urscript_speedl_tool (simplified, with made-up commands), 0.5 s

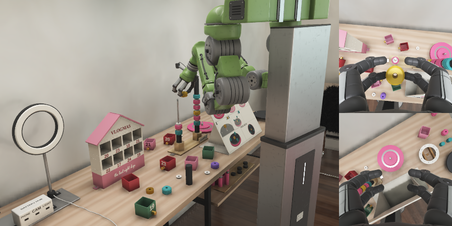R 260 362 1774, -14 94 31, 92 0 40, 52, tips 18 -34 133, 18 34 133, -18 33 133, -18 -34 133. L 42 349 1484, -40 88 27, 57 0 82, 33, tips 18 25 131, 18 -24 130, -18 -25 131, -18 25 131. Base. Camera 674, -1 29 96, 100 4 0

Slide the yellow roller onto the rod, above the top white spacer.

right: speedl(in_tool([0.000, 0.000, 0.000, 0.00, 0.00, 0.00]), a=5)
right: rq_move(150)
right: set_thumb([0.000, 0.000, 0.000])
right: set_index([0.000, 0.000, 0.000])
right: set_middle([0.000, 0.000, 0.000])
right: set_ring([0.000, 0.000, 0.000])
left: speedl(in_tool([0.049, -0.001, 0.047, 0.00, 0.00, 0.00]), a=5)
left: rq_move(189)
left: set_thumb([0.000, 0.000, 0.000])
left: set_index([0.000, 0.000, 0.000])
left: set_middle([0.000, 0.002, 0.000])
left: set_ring([0.000, 0.000, 0.000])
set_base([0.000, 0.000, 0.000])
